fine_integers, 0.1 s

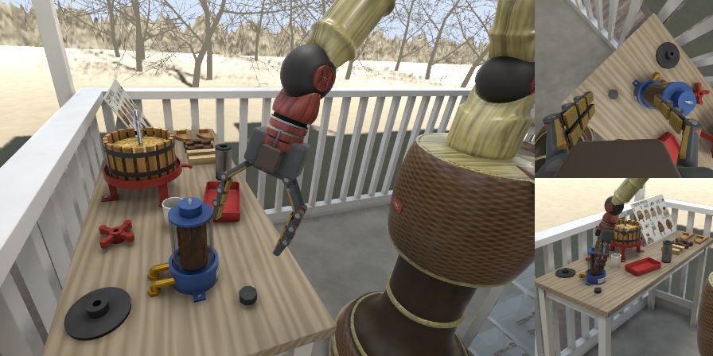R 630 326 177, 28 15 -95, 91 -36 21, 116. Camera 609 735 492, -1 -89 -45, -100 -2 6
63045,32607,17736,25143,17509,4955,11594

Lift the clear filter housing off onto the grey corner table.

63500,31841,20147,26290,15660,6005,11593
